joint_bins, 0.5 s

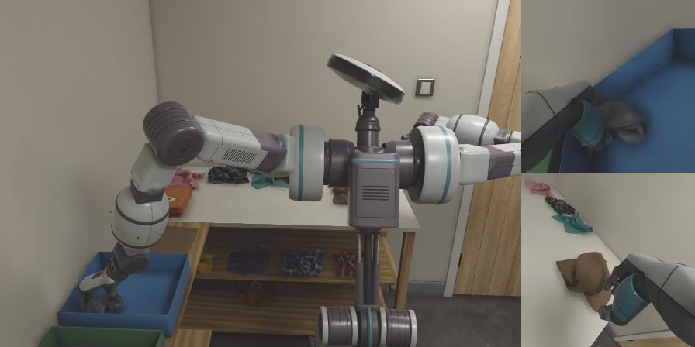R joints 104 69 -80 128 64 -61 37, 630 -222 1005, 1 0 -100, 90 44 1, 35, tips 22 30 153, 30 85 155, 6 86 155. L joints 81 145 -131 115 -3 -27 139, -150 808 834, -4 6 -100, 1 -100 -6, 20, tips 22 -37 153, 30 -76 154, 6 -78 154. Torso joints 447. Base. Camera -1295 239 1815, 91 6 -41, 6 -100 0

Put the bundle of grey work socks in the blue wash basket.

128 128 128 128 128 128 128 75 128 128 128 128 128 128 128 128 128 131 126 126 126 127 127 128 42 128 128 128 128 128 128 128 128 128 128 128 128 128
